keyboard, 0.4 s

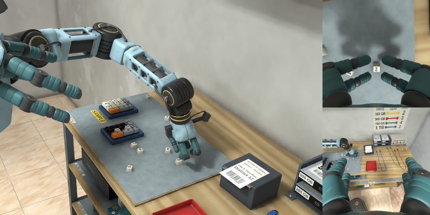R -144 241 504, 78 48 40, 46 1 -89, 112, tips 19 -66 131, 19 66 131, -19 66 131, -19 -66 131. L 105 672 948, 17 98 8, 36 1 -93, 17, tips 19 16 109, 19 -16 109, -19 -17 109, -19 17 109. Base. Camera 705, 2 48 88, 100 -5 0

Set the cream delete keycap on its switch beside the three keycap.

R> a1 L> x1
